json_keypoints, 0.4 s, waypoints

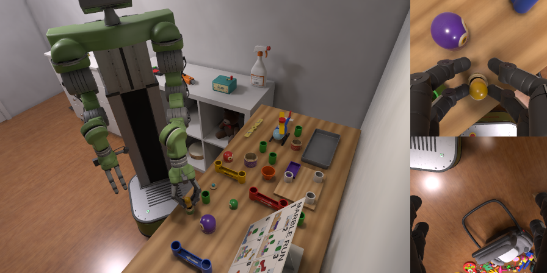R 350 -168 64, 1 2 -100, 99 14 1, 126, tips 18 -74 147, 18 74 147, -18 74 147, -18 -74 147. L 606 81 88, 40 -3 -91, -6 -100 1, 19, tips 18 18 147, 18 -17 146, -18 -18 147, -18 18 147. Base. Camera 1170 9 858, -74 21 -64, 34 94 -8
{"right": {"points": [349.0, -170.2, 184.4, 278.1, -178.3, 63.3, 422.7, -157.7, 65.4], "thumb": [18.4, -73.8, 146.7], "index": [18.4, 73.6, 146.7], "middle": [-18.4, 73.6, 146.7], "ring": [-18.4, -73.6, 146.7]}, "left": {"points": [558.1, 84.1, 198.0, 605.3, 61.5, 88.3, 607.5, 100.1, 88.1], "thumb": [18.4, 17.5, 146.7], "index": [18.4, -17.1, 146.3], "middle": [-18.4, -17.6, 146.7], "ring": [-18.4, 18.0, 146.7]}, "base": [0.0, 0.0, 0.000]}

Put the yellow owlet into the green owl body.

{"right": {"points": [349.4, -170.3, 184.1, 278.5, -178.5, 63.1, 423.1, -157.8, 65.2]}, "left": {"points": [558.1, 84.0, 175.5, 605.4, 61.4, 65.9, 607.5, 99.9, 65.7], "thumb": [18.4, 17.0, 146.8], "index": [18.4, -17.4, 146.4], "middle": [-18.4, -12.5, 145.3], "ring": [-18.4, 11.8, 145.0]}, "base": [0.3, -0.2, -0.001]}
